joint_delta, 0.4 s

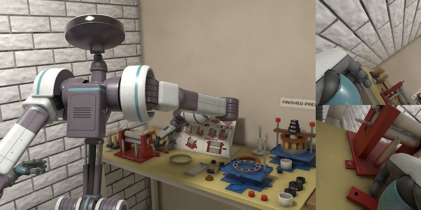R joints 83 48 -85 91 114 -69 -84, 617 -172 -1, -2 3 -100, -43 90 4, 19, tips 24 30 133, 25 86 135, 9 54 93. L joints -47 1 44 122 140 -65 -24, 135 369 82, 46 -89 -4, -89 -46 -3, 60, tips 21 -18 153, 30 -98 155, 6 -98 154. Torso joints 515. Base. Camera -1166 -510 675, 96 20 -20, 19 -98 -5

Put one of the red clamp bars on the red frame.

R500500500500500500500493t500504500i501493500m500500500 L500500500500500500500499t500500500i500500500m500500500 B500500500
